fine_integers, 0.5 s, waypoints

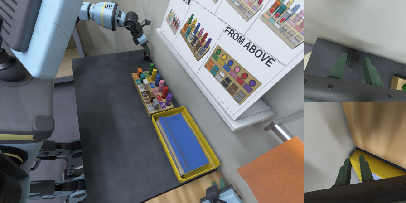R 656 -385 866, 62 49 -61, -71 0 -71, 20. L 674 430 884, 48 5 -87, 10 -99 0, 37. Base. Camera 348 -407 1440, 29 58 -77, 93 -35 9
65582,-38537,86558,-17463,14051,-2380,1957,67429,43019,88443,-30162,-1557,-7802,3749,0,0,0

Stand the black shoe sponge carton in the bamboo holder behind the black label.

65587,-38537,86560,-17462,14050,-2380,1957,67425,42953,85217,-30215,-1382,-7840,3749,3,22,0
